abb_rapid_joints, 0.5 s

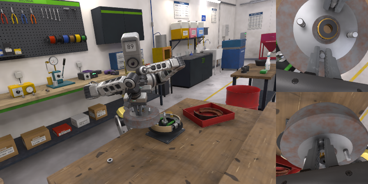R joints 107 37 -90 72 -60 108 -99, 470 -191 206, -27 21 -94, -62 -78 0, 11. L joints 119 0 -93 89 104 -75 51, 395 -131 207, 27 -22 -94, -63 -78 0, 11. Torso joints 305. Base. Camera 1226 -518 567, -88 39 -28, 43 90 -10
T_ROB_R: MoveAbsJ [106.8,37.0,-89.6,72.4,-59.9,108.2,-99.2], vmax, fine, tool0;
T_ROB_R: g_MoveTo 11.0;
T_ROB_L: MoveAbsJ [119.5,-0.1,-92.9,89.1,103.7,-75.0,51.5], vmax, fine, tool0;
T_ROB_L: g_MoveTo 11.0;
Set_torso [305.0];
Set_base [0.0,0.0,0.0];

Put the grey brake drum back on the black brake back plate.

T_ROB_R: MoveAbsJ [107.0,21.8,-87.9,66.2,-58.6,107.5,-97.5], vmax, fine, tool0;
T_ROB_R: g_MoveTo 0.0;
T_ROB_L: MoveAbsJ [122.7,15.7,-93.1,105.0,104.6,-77.0,58.9], vmax, fine, tool0;
T_ROB_L: g_MoveTo 0.0;
Set_torso [306.9];
Set_base [0.1,0.0,0.0];
